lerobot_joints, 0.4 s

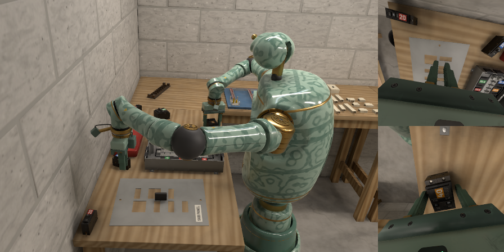R joints 95 77 -105 135 -132 93 94, 339 -314 893, 1 0 -100, 89 46 1, 67. L joints 112 46 -103 82 133 -107 77, 561 307 1013, 0 1 -100, 15 -99 -1, 15. Torso joints 301. Base. Camera 166 1155 1661, 17 -87 -47, -98 -22 4
{"right_j1.pos": 95.4, "right_j2.pos": 77.5, "right_j3.pos": -104.7, "right_j4.pos": 135.4, "right_j5.pos": -132.0, "right_j6.pos": 93.1, "right_j7.pos": 94.2, "right_grip.pos": 61, "left_j1.pos": 111.8, "left_j2.pos": 45.9, "left_j3.pos": -103.0, "left_j4.pos": 81.9, "left_j5.pos": 132.8, "left_j6.pos": -106.5, "left_j7.pos": 77.1, "left_grip.pos": 13, "t1.pos": 301.2, "forward.pos": 0.0, "left.pos": 0.0, "turn_left.pos": 0.0}

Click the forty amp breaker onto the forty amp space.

{"right_j1.pos": 95.7, "right_j2.pos": 77.4, "right_j3.pos": -104.4, "right_j4.pos": 135.4, "right_j5.pos": -131.7, "right_j6.pos": 93.7, "right_j7.pos": 93.9, "right_grip.pos": 36, "left_j1.pos": 111.8, "left_j2.pos": 45.9, "left_j3.pos": -103.0, "left_j4.pos": 81.9, "left_j5.pos": 132.8, "left_j6.pos": -106.5, "left_j7.pos": 77.0, "left_grip.pos": 13, "t1.pos": 301.2, "forward.pos": 0.1, "left.pos": 0.0, "turn_left.pos": 0.0}
